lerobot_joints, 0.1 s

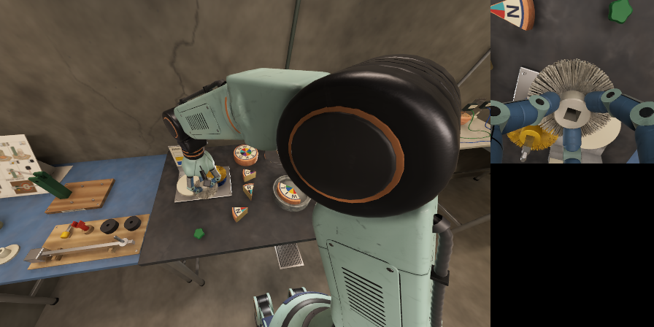R joints -36 18 94 -5 61 -41, 400 290 165, 0 1 -100, 19 98 1, 27, tips 0 -21 146, 18 11 146, -19 11 146. Torso joints 279. Base. Camera 50 198 629, 67 -10 -73, -15 -99 0
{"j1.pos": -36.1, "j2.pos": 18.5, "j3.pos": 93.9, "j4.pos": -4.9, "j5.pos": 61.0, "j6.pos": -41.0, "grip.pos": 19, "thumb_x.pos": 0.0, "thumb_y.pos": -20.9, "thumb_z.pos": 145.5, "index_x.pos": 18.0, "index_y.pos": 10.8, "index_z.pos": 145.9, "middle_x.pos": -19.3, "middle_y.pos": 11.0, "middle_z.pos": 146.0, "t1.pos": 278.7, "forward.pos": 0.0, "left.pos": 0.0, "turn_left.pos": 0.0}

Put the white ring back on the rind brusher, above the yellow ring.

{"j1.pos": -32.6, "j2.pos": 21.2, "j3.pos": 84.1, "j4.pos": -4.2, "j5.pos": 68.0, "j6.pos": -45.2, "grip.pos": 9, "thumb_x.pos": 0.0, "thumb_y.pos": 5.1, "thumb_z.pos": 130.6, "index_x.pos": -15.0, "index_y.pos": -8.7, "index_z.pos": 120.9, "middle_x.pos": 13.6, "middle_y.pos": -8.0, "middle_z.pos": 122.1, "t1.pos": 278.7, "forward.pos": -0.1, "left.pos": -0.1, "turn_left.pos": 0.0}
